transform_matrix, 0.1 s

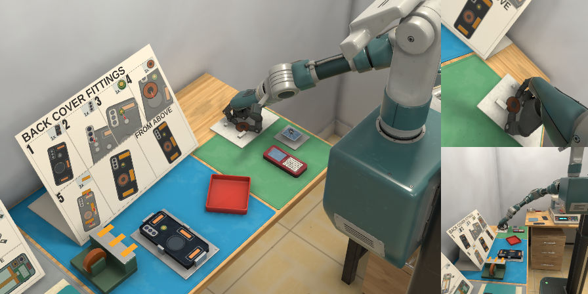R 592 -234 2, 0 1 -100, 98 17 0, 21, tips 17 22 107, 17 70 108, 7 44 68, -10 40 60, -21 40 55. Base. Camera -302 811 1294, 49 -52 -70, -74 -68 -1
matrix: -0.174 0.985 -0.001 0.592 0.985 0.174 0.010 -0.234 0.010 0.001 -1.000 0.002; gripper: 0.021; thumb: 0.017 0.022 0.107; index: 0.017 0.070 0.108; middle: 0.007 0.044 0.068; ring: -0.010 0.040 0.060; little: -0.021 0.040 0.055
base: 0.000 0.000 0.000

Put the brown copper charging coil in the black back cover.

matrix: -0.173 0.985 -0.001 0.592 0.985 0.173 0.010 -0.233 0.010 0.000 -1.000 0.013; gripper: 0.006; thumb: 0.017 0.025 0.105; index: 0.018 0.065 0.106; middle: 0.007 0.044 0.065; ring: -0.010 0.040 0.059; little: -0.021 0.041 0.053
base: 0.000 0.000 0.001
